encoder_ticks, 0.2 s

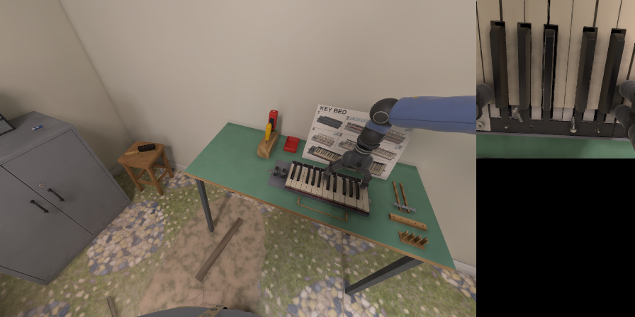R joints 106 48 -124 101 -66 6 64, 755 -381 50, 0 1 -100, 23 97 0, 140, tips 0 -82 176, 15 81 178, -15 81 178. Torso joints 686. Base. Camera 131 2 703, 71 14 -69, 19 -98 -1
3253,2595,633,3194,1293,2120,2774,140,0,-82,176,15,81,178,-15,81,178,686,0,0,2048

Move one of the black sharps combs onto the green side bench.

3252,2592,632,3194,1291,2117,2777,138,0,-80,177,15,79,179,-15,78,178,686,0,0,2048
